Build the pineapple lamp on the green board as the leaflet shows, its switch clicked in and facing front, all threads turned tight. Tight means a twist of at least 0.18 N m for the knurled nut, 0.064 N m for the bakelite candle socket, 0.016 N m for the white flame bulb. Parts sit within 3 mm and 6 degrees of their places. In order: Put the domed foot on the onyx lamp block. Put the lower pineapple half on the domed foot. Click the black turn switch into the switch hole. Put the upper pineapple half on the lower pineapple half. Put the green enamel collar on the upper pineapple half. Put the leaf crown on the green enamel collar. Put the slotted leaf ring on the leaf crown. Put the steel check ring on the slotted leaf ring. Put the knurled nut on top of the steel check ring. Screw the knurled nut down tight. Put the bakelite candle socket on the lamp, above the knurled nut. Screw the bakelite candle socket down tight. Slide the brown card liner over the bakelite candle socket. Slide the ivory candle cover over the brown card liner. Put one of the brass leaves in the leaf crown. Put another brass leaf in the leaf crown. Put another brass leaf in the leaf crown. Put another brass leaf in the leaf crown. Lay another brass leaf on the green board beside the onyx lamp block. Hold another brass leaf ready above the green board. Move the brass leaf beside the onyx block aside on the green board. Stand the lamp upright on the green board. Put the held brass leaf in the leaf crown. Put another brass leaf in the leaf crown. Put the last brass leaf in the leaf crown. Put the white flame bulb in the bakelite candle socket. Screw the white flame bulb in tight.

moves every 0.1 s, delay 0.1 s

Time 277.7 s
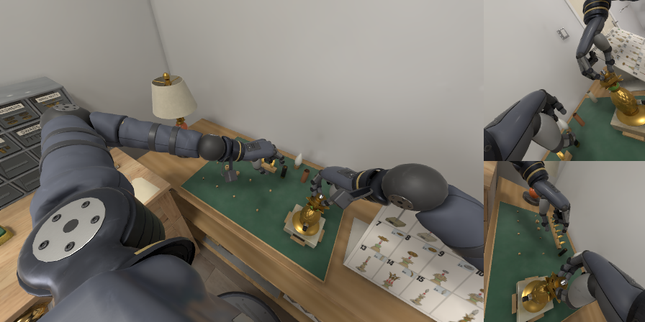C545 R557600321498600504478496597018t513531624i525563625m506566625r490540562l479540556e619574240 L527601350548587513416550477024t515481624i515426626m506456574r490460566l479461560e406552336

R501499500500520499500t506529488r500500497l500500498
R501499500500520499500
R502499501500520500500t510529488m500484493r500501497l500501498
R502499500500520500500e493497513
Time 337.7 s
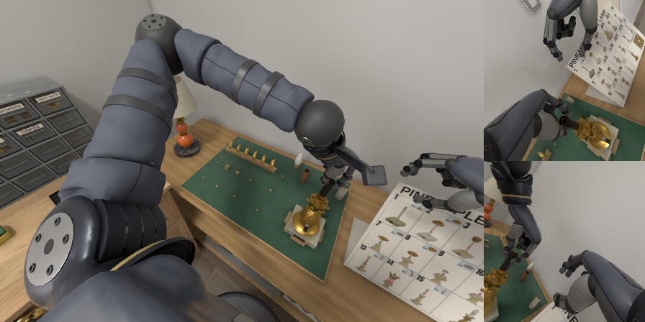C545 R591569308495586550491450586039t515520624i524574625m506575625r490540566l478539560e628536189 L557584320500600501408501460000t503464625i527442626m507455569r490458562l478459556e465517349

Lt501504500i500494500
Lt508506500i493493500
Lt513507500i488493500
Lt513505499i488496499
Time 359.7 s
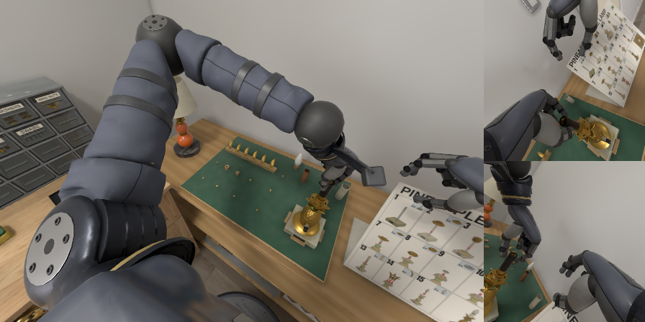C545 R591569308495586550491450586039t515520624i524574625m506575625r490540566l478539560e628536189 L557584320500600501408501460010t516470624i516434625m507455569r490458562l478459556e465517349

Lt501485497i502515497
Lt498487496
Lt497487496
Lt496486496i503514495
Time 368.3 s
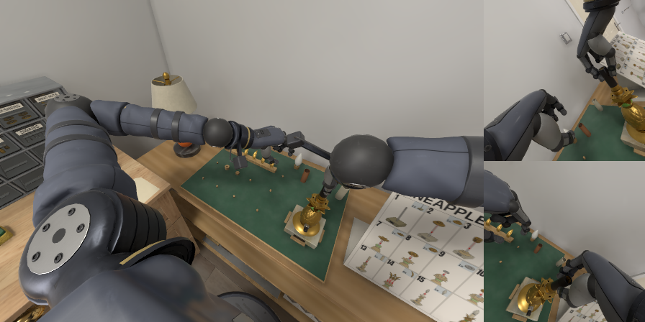C546 R557587320502600503564496577011t512534624i525559626m506560625r490542557l478541551e602515254 L533589350548587513416550477020t515477624i515429625m507456574r490460566l479461559e410548338

R501500498500509500500
hold
R501500498499501500500t515523491r500501500
hold
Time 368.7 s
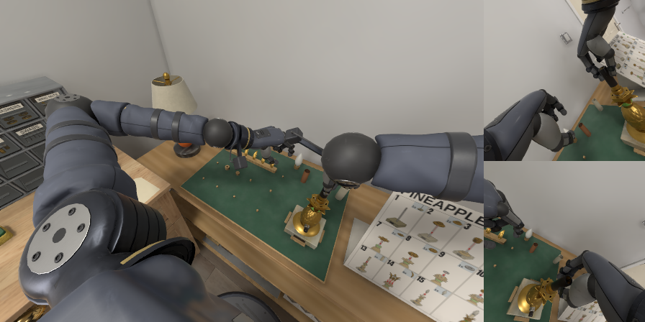C546 R557588320503600503572496569010t510534624i525558626m506561625r490542556l478542551e600515256 L533590350548587513416550477020t515477624i515429625m507456574r490460566l479461559e410548338

hold
R500500499500500500500
Rt516524491
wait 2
Rt513521492i497486495m500489495
Rt506509498i498494498m500495498
Rt500499500i500501500m500501500
Rt500498500i499502500m500502500
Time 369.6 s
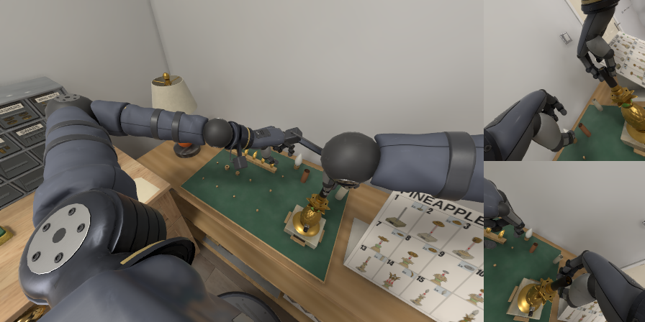C546 R557588320503600503572496569010t510534624i526558626m506561625r490543556l478542551e600515256 L533590350548587513416550477020t515477624i515429625m507456574r490460566l479461559e410548338

Rt501497500i499503500m500503500
Rt501496500i499503500m500503500
Rt502491500i500511499m500508500r500498503l501498502
Rt503493500i500511498m500506499r500497504l500499503
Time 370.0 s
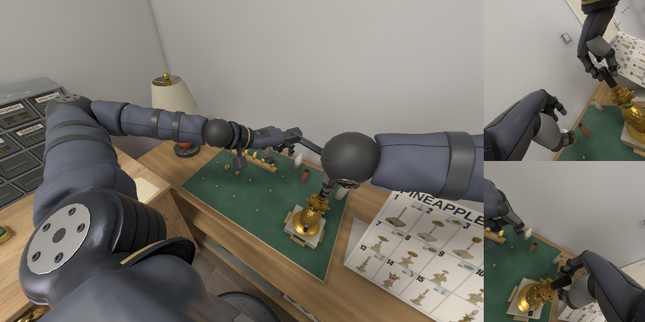C545 R557588320503600503572496569017t510531624i525562626m506564626r490543556l478542551e600515256 L533590350548587514416550477020t515477624i515429625m507456574r490460566l479461559e410548339

Ri499506499r500498506l501498506
Rt502499500i499500500r500499505l500499504
hold
Rt501500500r500500502l500500502
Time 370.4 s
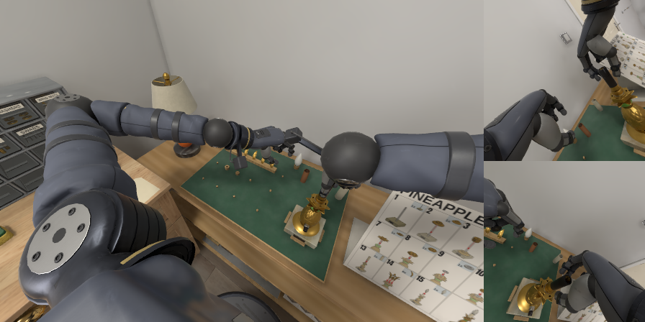C545 R557588320503600503572496569032t514524624i524571625m506570625r490540562l479540556e600515256 L533590350548587514416550477020t515477624i515429625m507456574r490460566l479461559e410548339

Rm500500501r500500502
Rr500500502
Rl501500501
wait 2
R500493499500501500500t501499501l500500501 L504505498499501500500t500507500i499493500
R500485499 L508510495496503500500t500516500i499484500
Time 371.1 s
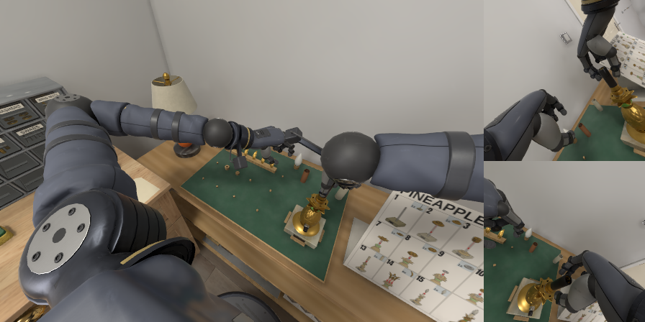C545 R557588320503600503572496569031t514524624i524570625m506570626r490540566l479539559e600515256 L533590350548587514416550477020t515477624i515429625m507456574r490460566l479461559e410548339

R501478499 L512515494490506502500t501520500i500481500
R501475499 L515519494485509504500
R502481498500499500500 L513515494486509504500t500507500
R504492497499498500500 L508508498490505503500i500498500
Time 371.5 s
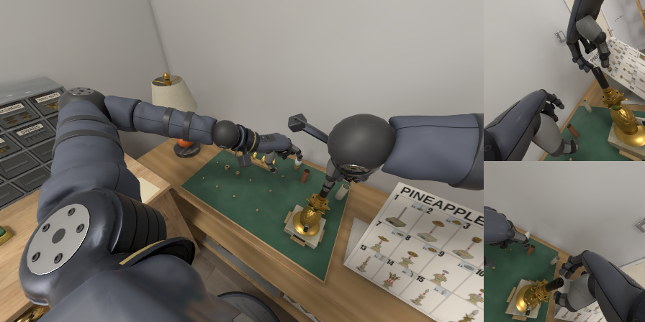C545 R557579320503600503573496568032t515523625i524570625m506570626r490540566l479539560e600511254 L538596347546589497413544478048t515496624i515410625m507456574r490460566l479461559e417545343

R504498496500497500500 L506505502493502502500e514491506
R503499495500497500500 L505505500493503502500e502518504
R503500496500497500500 L503506498492504502500e498526503
R503500496500497500500 L502506498492504501500
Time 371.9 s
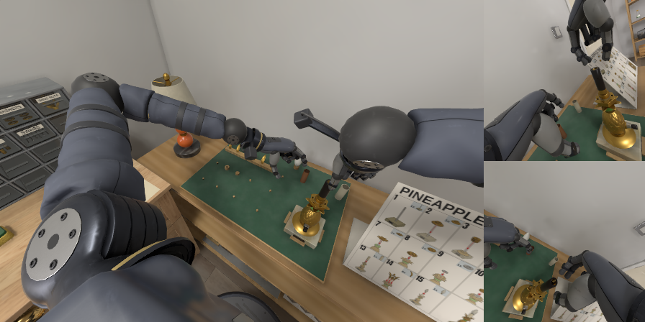C545 R558577318503600503570496571032t515523625i524570625m506570626r490540566l479539560e602510251 L540599346542589483410538478051t515498625i515408625m507456574r490460566l479461559e423541347

R504499496500497500500 L504505499493504501500
R505501494499497500500 L506506497493504502500
R510505489499488500500e517504481 L510512496486506504500
R516511483499477501500e531512466 L515520495476509507500
